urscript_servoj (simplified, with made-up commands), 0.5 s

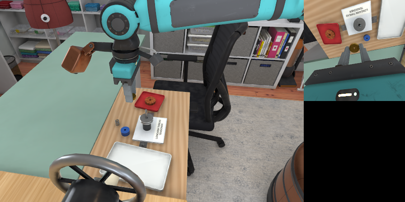R joints -26 33 65 0 82 6, 883 399 866, 0 0 -100, -35 94 0, 29. Camera 587 770 1242, 39 -65 -65, -87 -50 -2
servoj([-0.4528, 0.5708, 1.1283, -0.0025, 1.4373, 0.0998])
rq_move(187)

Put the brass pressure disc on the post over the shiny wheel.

servoj([-0.4914, 0.4833, 1.2821, -0.0024, 1.3738, 0.1378])
rq_move(255)
